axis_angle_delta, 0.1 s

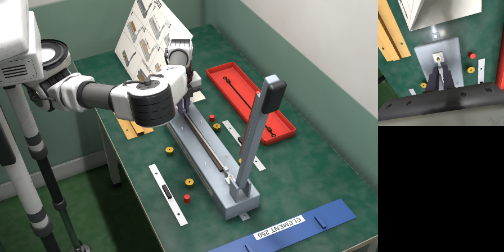R 608 52 85, -1 0 -100, 99 16 -1, 11. Base. Camera 359 -1028 1055, 17 71 -69, 96 -27 -3

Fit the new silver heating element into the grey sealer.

position: 0.0 0.0 -0.5; rotation: 0.72 -0.68 -0.13 0.9; gripper: 0.7
